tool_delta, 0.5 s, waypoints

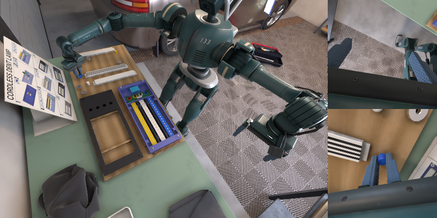R -439 705 698, 0 100 0, -51 1 -86, 15. L 365 463 193, 0 100 0, -70 0 72, 110. Base. Camera 1564, 10 82 57, 99 -12 0

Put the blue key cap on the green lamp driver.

R516494438500500500485 L500500500
